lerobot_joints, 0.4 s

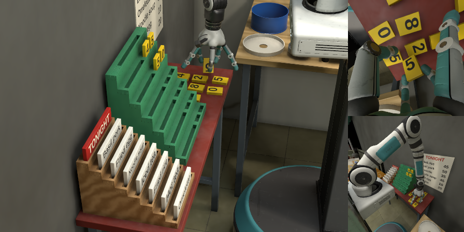R joints 23 47 123 30 10 28, 439 -135 76, 6 7 -100, 17 -98 -6, 66, tips 0 -39 146, 99 -32 140, 27 33 146, -26 32 146, -98 -32 141. Torso joints 779. Base. Camera 287 1773 1191, 12 -81 -58, -99 -14 -1
{"j1.pos": 22.8, "j2.pos": 47.0, "j3.pos": 122.9, "j4.pos": 30.3, "j5.pos": 9.7, "j6.pos": 27.8, "grip.pos": 42, "thumb_x.pos": 0.0, "thumb_y.pos": -38.7, "thumb_z.pos": 145.5, "index_x.pos": 99.4, "index_y.pos": -32.1, "index_z.pos": 140.3, "middle_x.pos": 26.8, "middle_y.pos": 32.9, "middle_z.pos": 146.3, "ring_x.pos": -26.2, "ring_y.pos": 32.0, "ring_z.pos": 145.9, "little_x.pos": -97.5, "little_y.pos": -31.6, "little_z.pos": 140.7, "t1.pos": 779.5, "forward.pos": 0.0, "left.pos": 0.0, "turn_left.pos": 0.0}

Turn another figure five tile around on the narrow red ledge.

{"j1.pos": 30.7, "j2.pos": 52.0, "j3.pos": 113.6, "j4.pos": 38.8, "j5.pos": 22.6, "j6.pos": 32.8, "grip.pos": 40, "thumb_x.pos": 0.0, "thumb_y.pos": -39.1, "thumb_z.pos": 145.4, "index_x.pos": 104.3, "index_y.pos": -33.7, "index_z.pos": 136.2, "middle_x.pos": 24.1, "middle_y.pos": 32.7, "middle_z.pos": 145.7, "ring_x.pos": -23.6, "ring_y.pos": 32.0, "ring_z.pos": 145.9, "little_x.pos": -98.0, "little_y.pos": -31.7, "little_z.pos": 140.7, "t1.pos": 779.5, "forward.pos": 0.0, "left.pos": -0.1, "turn_left.pos": 0.0}
